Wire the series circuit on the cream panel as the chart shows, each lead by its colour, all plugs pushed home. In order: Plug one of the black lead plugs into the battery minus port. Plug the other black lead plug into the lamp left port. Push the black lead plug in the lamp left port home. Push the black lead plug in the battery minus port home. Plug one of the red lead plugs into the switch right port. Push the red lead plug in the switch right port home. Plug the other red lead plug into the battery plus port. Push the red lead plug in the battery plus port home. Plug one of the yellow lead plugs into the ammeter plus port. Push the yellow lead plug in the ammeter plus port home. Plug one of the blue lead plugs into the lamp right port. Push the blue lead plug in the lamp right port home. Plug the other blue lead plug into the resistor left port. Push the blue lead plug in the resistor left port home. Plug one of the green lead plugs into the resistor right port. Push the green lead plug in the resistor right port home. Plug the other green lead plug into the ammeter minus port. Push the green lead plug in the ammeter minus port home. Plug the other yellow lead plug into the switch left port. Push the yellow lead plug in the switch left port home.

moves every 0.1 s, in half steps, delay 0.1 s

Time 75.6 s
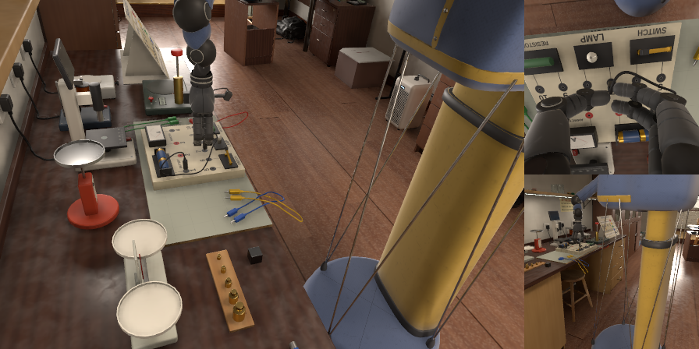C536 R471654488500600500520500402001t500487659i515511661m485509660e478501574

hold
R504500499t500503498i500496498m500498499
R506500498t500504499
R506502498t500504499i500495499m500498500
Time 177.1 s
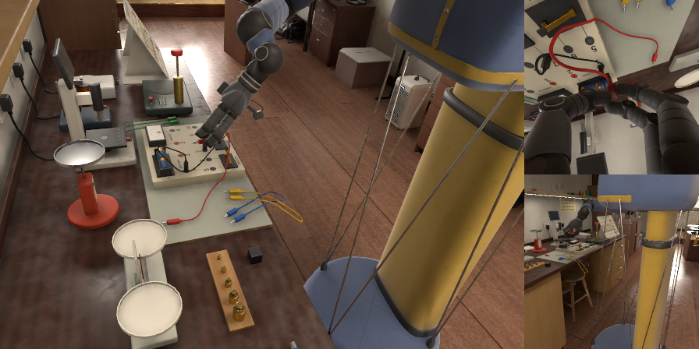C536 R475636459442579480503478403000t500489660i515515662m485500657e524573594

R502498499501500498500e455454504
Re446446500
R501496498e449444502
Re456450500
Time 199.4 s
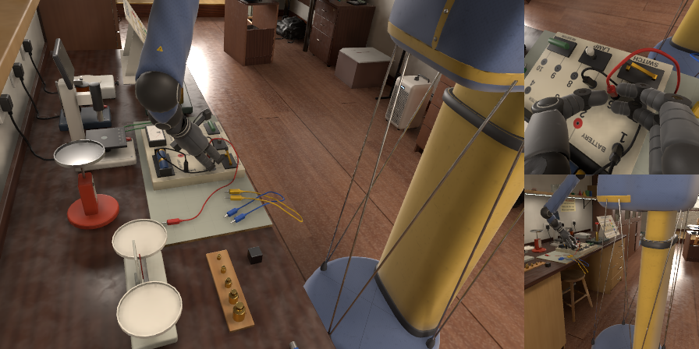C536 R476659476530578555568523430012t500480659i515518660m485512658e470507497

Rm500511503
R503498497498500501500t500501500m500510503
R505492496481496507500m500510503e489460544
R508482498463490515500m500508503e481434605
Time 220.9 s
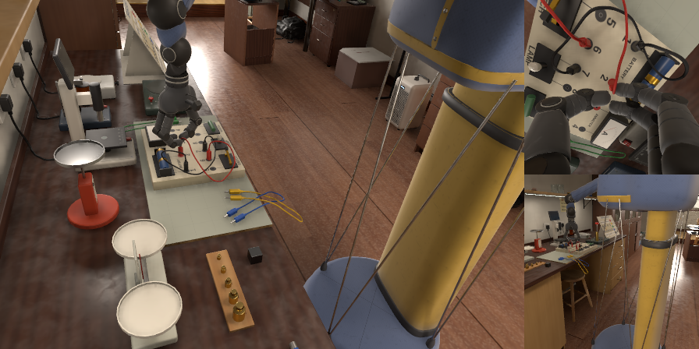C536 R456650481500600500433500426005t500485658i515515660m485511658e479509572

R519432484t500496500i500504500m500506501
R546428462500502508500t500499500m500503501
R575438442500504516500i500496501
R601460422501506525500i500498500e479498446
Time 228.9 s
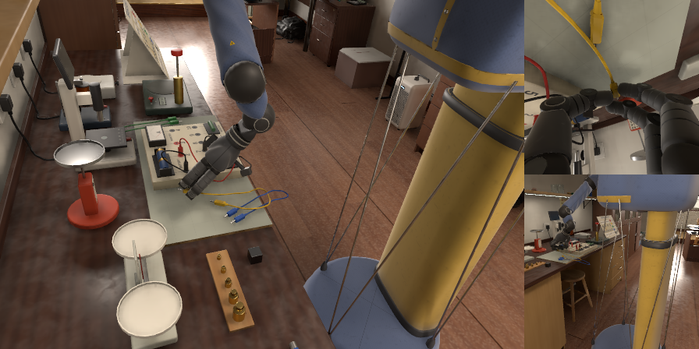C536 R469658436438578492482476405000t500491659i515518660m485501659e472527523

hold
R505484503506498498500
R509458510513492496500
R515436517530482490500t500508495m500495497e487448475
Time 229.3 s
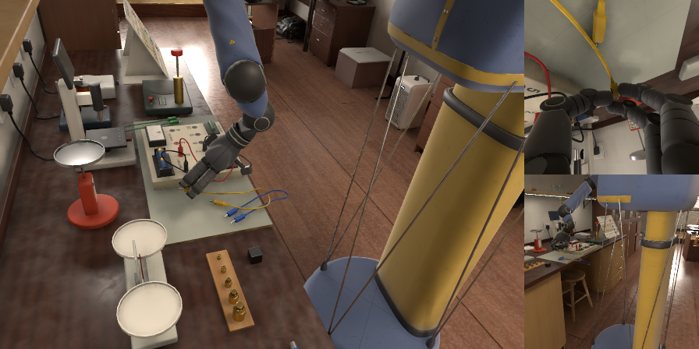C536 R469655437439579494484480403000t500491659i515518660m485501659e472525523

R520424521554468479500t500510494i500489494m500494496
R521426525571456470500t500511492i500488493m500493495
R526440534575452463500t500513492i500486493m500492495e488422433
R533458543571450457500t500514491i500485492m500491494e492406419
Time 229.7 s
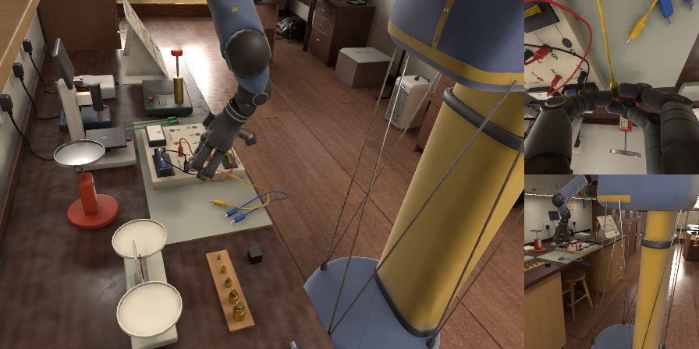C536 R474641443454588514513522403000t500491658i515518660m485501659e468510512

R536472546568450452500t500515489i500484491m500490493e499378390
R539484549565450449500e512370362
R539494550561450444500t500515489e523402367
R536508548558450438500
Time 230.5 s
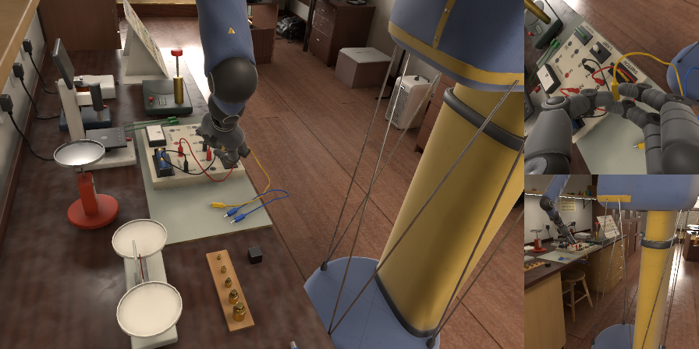C536 R486647462495577564590531470000t500492658i515518661m485500658e475494473

R497550503
R496528501
R501514502t500512492i500485491m500492495
Rt500508495i500488493m500495497
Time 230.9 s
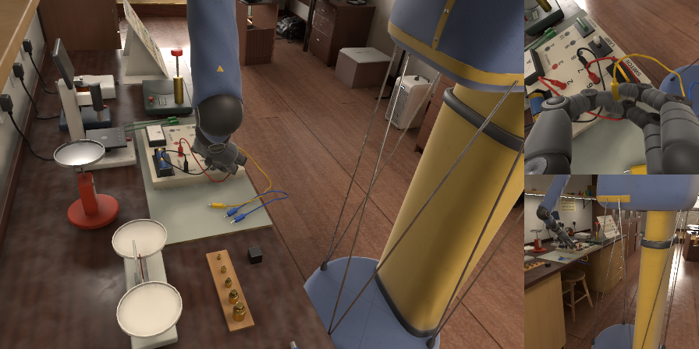C536 R485655463499574567594524475000t500492658i515518661m485500658e477502469

Rt500506496i500490494m500497498
hold
hold
Rt500508495i500489494m500496497
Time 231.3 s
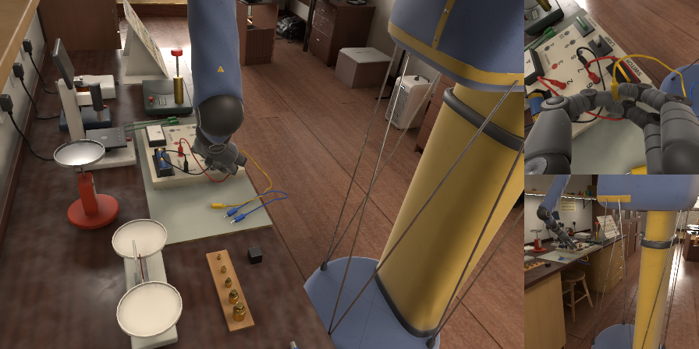C536 R485655463498574567594525475000t500491658i515518660m485501659e477502469

Rt500510494i500488494m500495497
R503484495497502503500t500511493i500487493m500493496
R506458490493506512500
R500440477481516528500t500510493m500494496
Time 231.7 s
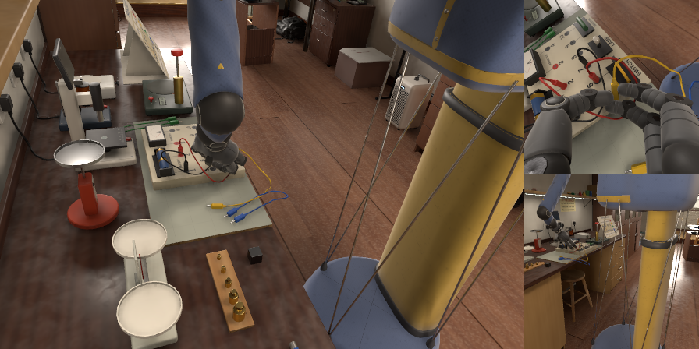C536 R485651462497576565592527473000t500491658i515518660m485500659e476499471

R490444457465530545500t500507496i500490495m500497498
R477462440451540557500t500508495i500489494m500496497e478444564
R471486433444546559500t500510494i500488494m500495497e480470564
R469502434439550556500t500511493i500487493m500493496e481496567
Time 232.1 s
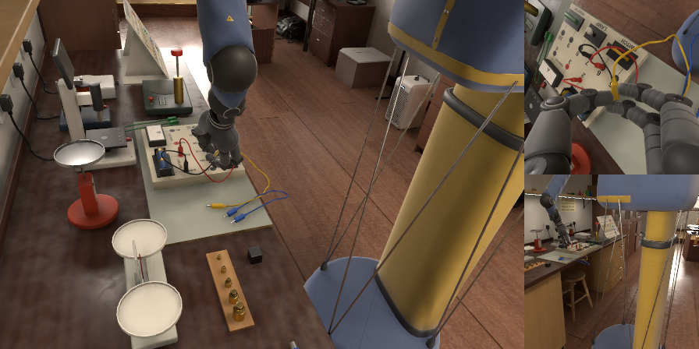C536 R480644451480588542567544440000t500491659i515518660m485501659e471488483

R465508435433552552500t500513492i500485492m500492495e482508571
R466514437430552546500t500514490i500484491m500491494e484528577
R465518439427550543500t500515489i500483490m500490493e487548580
R467532447427546537500e490566584
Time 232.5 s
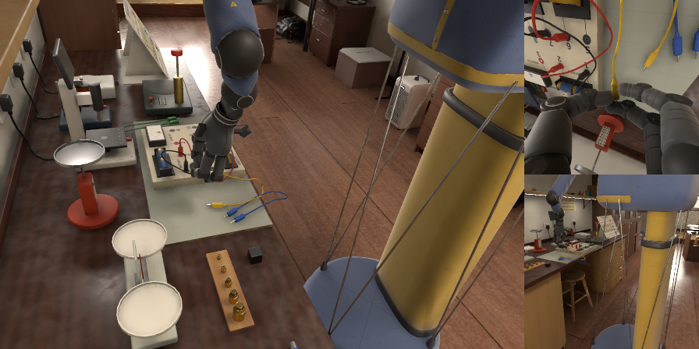C536 R472647437458590510524522406000t500491658i515518660m485500659e468493496

R468546461431540529500e494578591
R475556476440532523500e498592604
R478558489452524515500e508604618
R482552497466514512500e514598612
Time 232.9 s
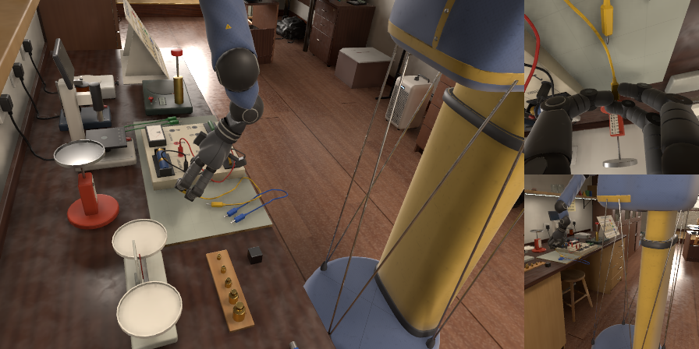C536 R465658430444582487499484401000t500491658i515518660m485500658e468511515

R485542500e517576583
R491534496493500504500e513554548
R493528496e510534528
R496522495t500514490m500491494e507522517
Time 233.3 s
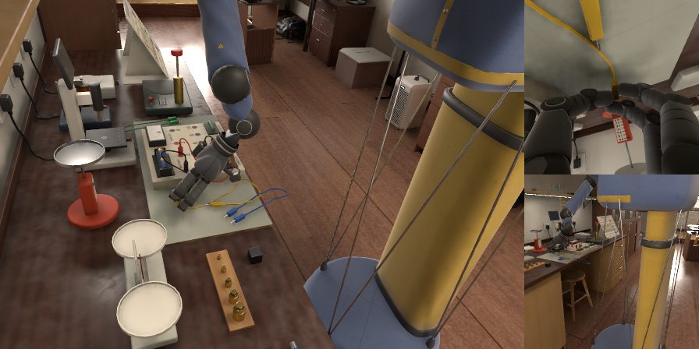C536 R463665430441579483496476403000t500491658i515518660m485500658e471524526

R500512500
hold
Rt500512492i500486492m500494496
Rt500513491i500484491m500492495
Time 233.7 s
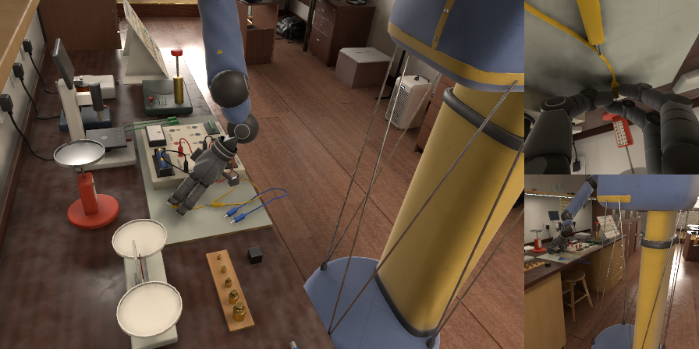C536 R462667430441579482497476403000t500491658i515518660m485500659e472525528

Rt500515489i500483490m500491493
Re502506508
R502498499t500513491i500486492m500492494e504512515
Rt500505497i500494497m500497498e504510513
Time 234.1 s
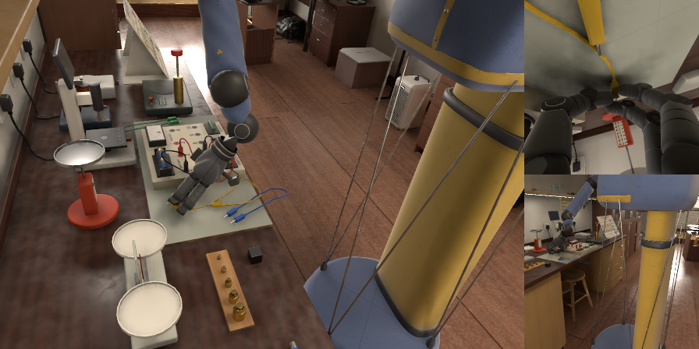C536 R462667430441579482497476403000t500491658i515518660m485500658e472527529

Rt500499500i500501500m500501500
Rt500498500i500502500m500502500
Rt500496500i500504500m500503500
Rt500492500i500507500m500510500
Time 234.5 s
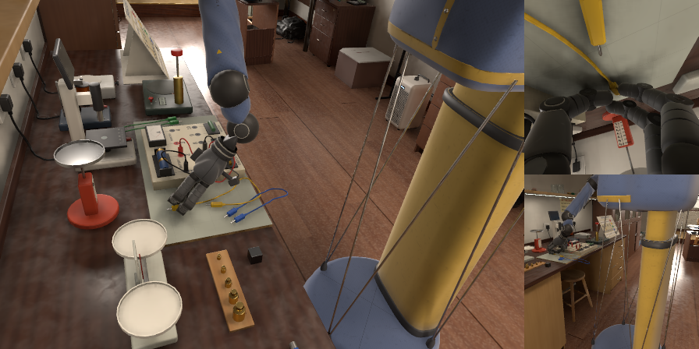C536 R462667430441579482497476403000t500489658i515520660m485502659e473527530

Rt500491501i500505500m500513501
Rt500494500i500501500m500513501
Rt500497500i500497500
Ri500494500
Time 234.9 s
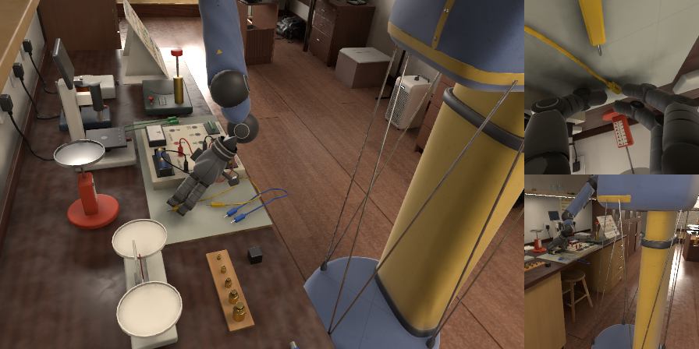C536 R462667430441579482497476403016t500481659i515523660m485516660e473527530

R503496497
R504490499m500501500
R506484500
R504486501
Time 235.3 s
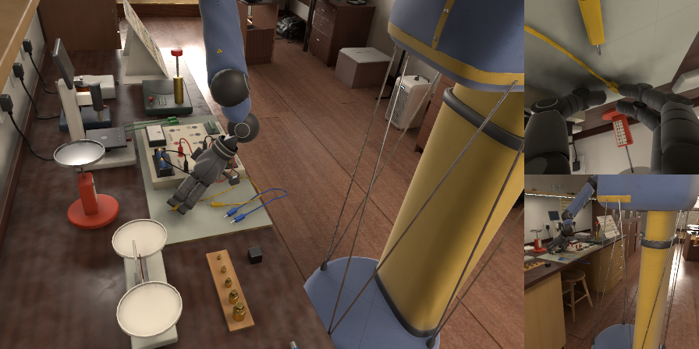C536 R463666430441579482497476403015t500480659i515518660m485518660e472527531

hold
hold
R509496495503472497500
R515496494507446496500e475402490
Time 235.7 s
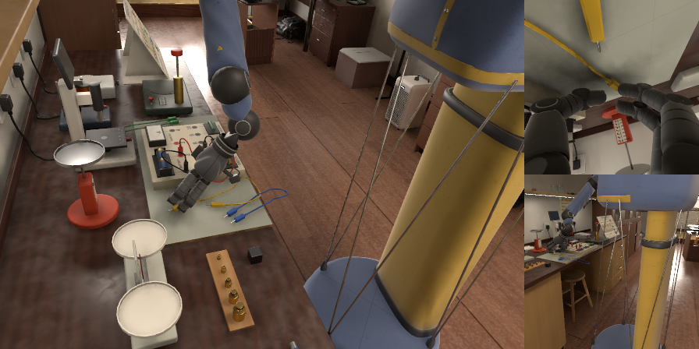C536 R463665430443579479503477403015t500481659i515518660m485518660e472524530

R509500493505444496500e482420501
R504512493503458497500t500502500i500498500m500499500e498480523
R498514494499476498500t500505500i500495500m500495500e504506528
Rt500501500i500495500e502504516
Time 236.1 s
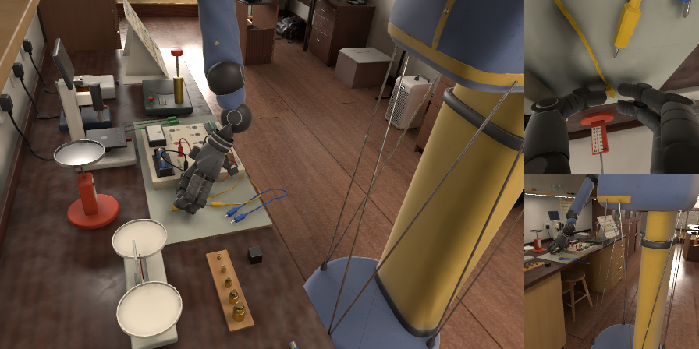C536 R464667428452581466532480407011t500482659i515517660m485517660e470515532

Rt500498500i500495500m500495500
R503496497500498500500t500497500i500495500m500495500
Ri500495500m500495500
Ri500495500m500495500
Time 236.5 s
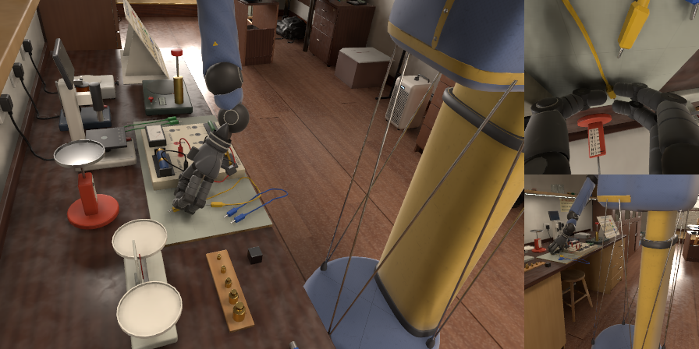C536 R464668428453581465533479408007t500481659i515510660m485510660e470515532

Rt500504499i500498499m500499500
Rt500502500i500499500m500499500
Rt500504498i500497498m500498499
Rt500509495i500491495m500493496
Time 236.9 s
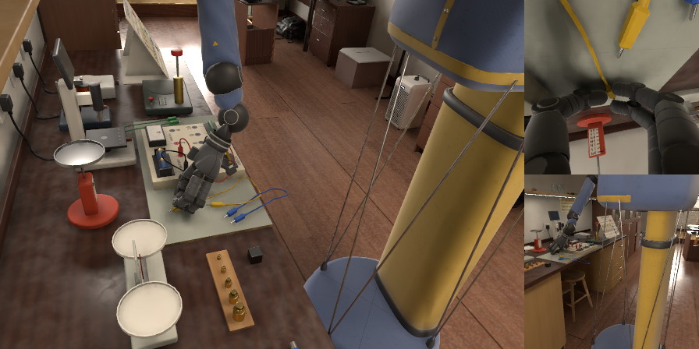C536 R464668428453581465533479408004t500482659i515509661m485508660e470515533

Rt500514492i500487492m500489494
Rt500516490i500484490m500489493
R504492499t500516490i500482489m500492496e503508512
R502484499t500516491i500480488e505510526
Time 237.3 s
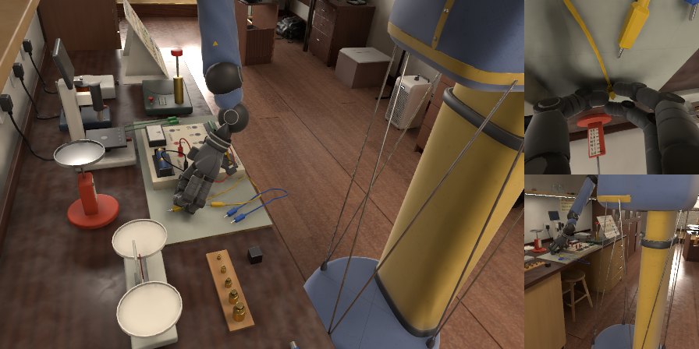C536 R464667428453581465533479408000t500485657i515512663m485498654e470515533

R502476499i500478487e506510538
R501466498t500513493i500477485m500495498e509514549
R501460498e512518559
R501454498t500513493i500476483m500494497e514518556
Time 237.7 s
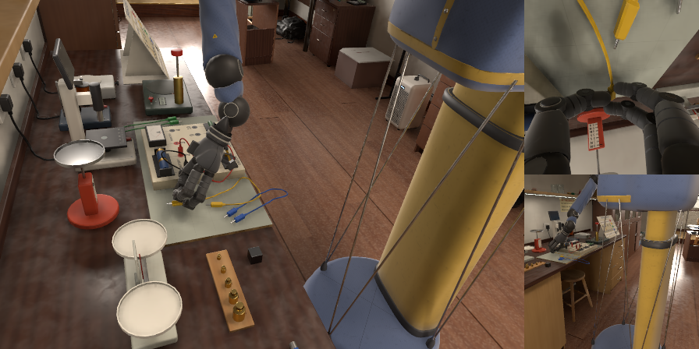C536 R464661428453581465533479408000t500487657i515512664m485498655e472518543

R503464497e511514540
R501482498
hold
hold
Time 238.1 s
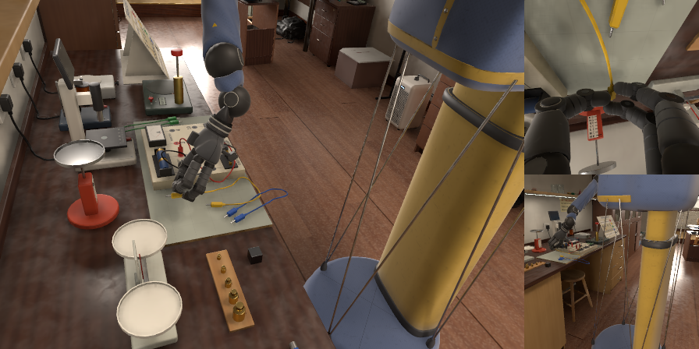C536 R464657428453581465533479408000t500487657i515512664m485498656e473519547

R502516499t500513494i500475482e510528514
R502536499e518554522
R502546501e518554514
R500540500t500510495i500480488m500496497e510536499
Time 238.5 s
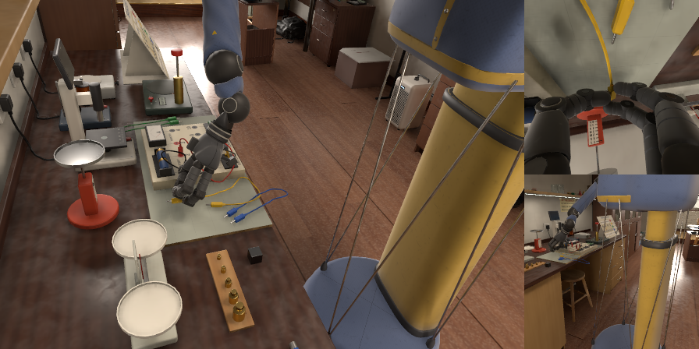C536 R464663428454581465533479408000t500487658i515512664m485498656e476527550

R501524498499500502500t500503498i500493496m500499499
R504508499t500499500i500501500m500501500
R504486499t500498500i500503500m500502500
R504474499t500497500i500504500m500503500
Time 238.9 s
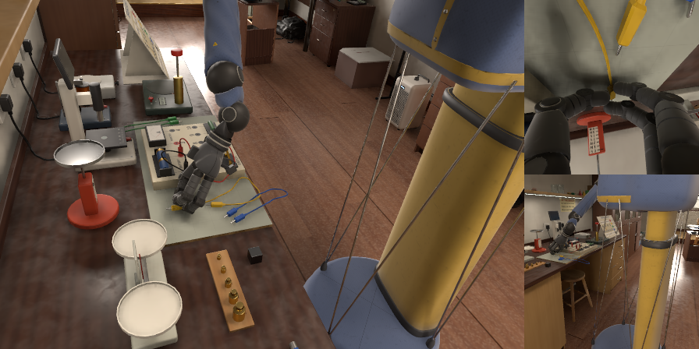C536 R464666428453581465533479408000t500486658i515513664m485499656e476529550

R507466502t500493500i500509499m500513502
R510466506t500494501i500506497m500516503
R509476504t500498500i500503497m500514503
Rm500508502e499492502
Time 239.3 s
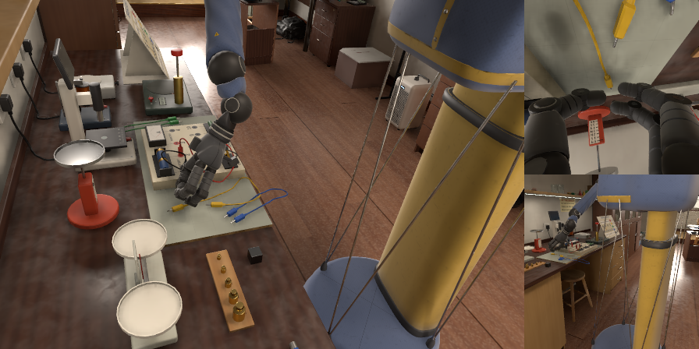C536 R465660429453581465533479408014t500480659i515519662m485513659e476526552

Rt500501500i500499499m500504501
Ri500499499
R502500499500502500500
R498516501498512499500
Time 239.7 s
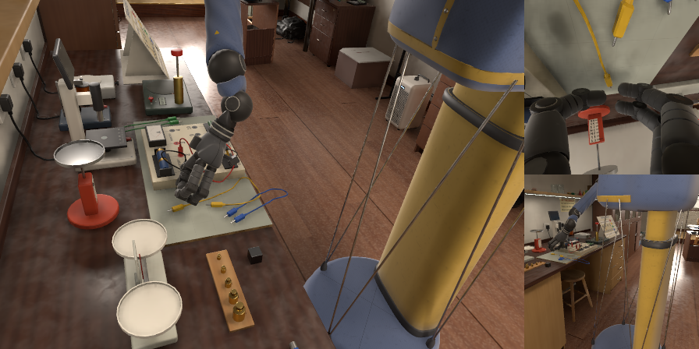C536 R465660429453581465533479408015t500480658i515518660m485517659e476526552

R494534500497520497500m500501501
R491540496498516499500e508536483
R490528494t500504500i500496500m500496501
R496514495t500505500i500495500m500495500
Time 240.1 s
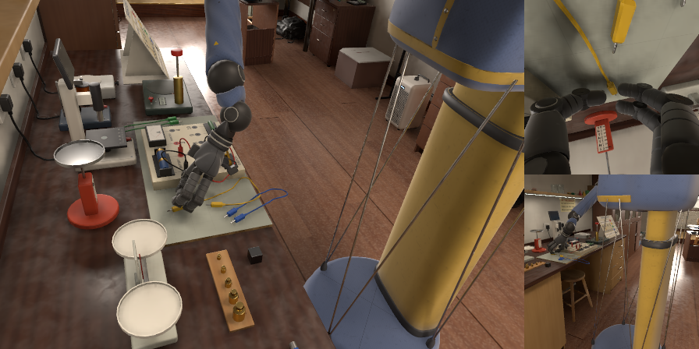C536 R463667429450581468523477405013t500481659i515518660m485517660e477532549

Rt500505500i500495500m500495500
Rt500504500i500495500m500494500
Rt500503500i500495500m500495500
Rt500498500i500500499m500495500
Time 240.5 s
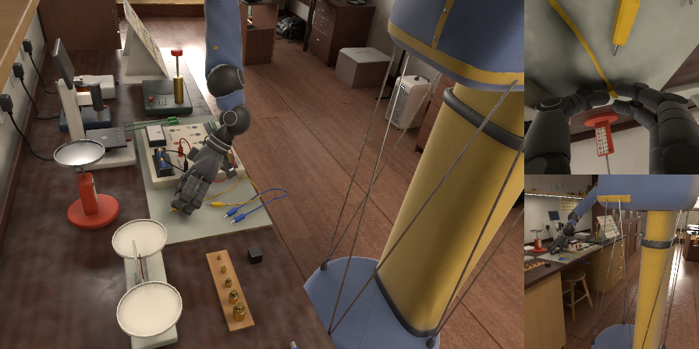C536 R463668429450581468523477406003t500486659i515513661m485510661e477533549

R499498498t500505496i500495496m500497497
Rt500511493i500490494m500493495
R501496498t500516490i500486493m500490493
R504490499i500485492m500492495
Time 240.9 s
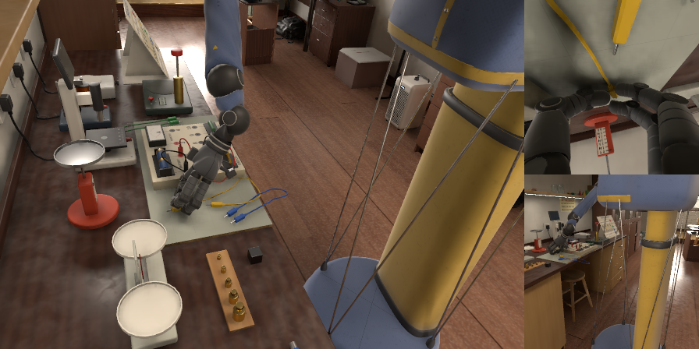C536 R463668429450581468523477406000t500488658i515515661m485503656e477533549

R502480499t500515491i500481490m500494497
R502472499i500480488m500495498
R503464497e495482505
R503458497i500479487m500494497e493476506
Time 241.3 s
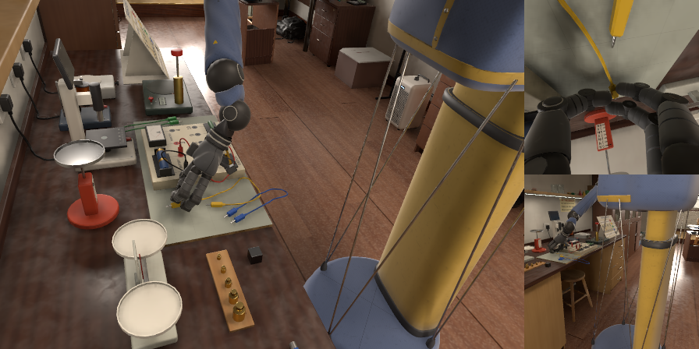C536 R463663429450581468523477406000t500489658i515515662m485501656e477530551

R501456498
R502468499
hold
hold
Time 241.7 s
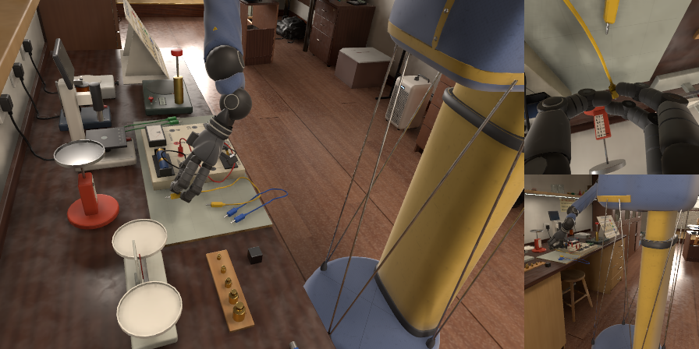C536 R463657429450581468523477406000t500489658i515515662m485500656e476527552

hold
R511472503502502499500
R520442511e498474515
R526418518504510499500e496472516
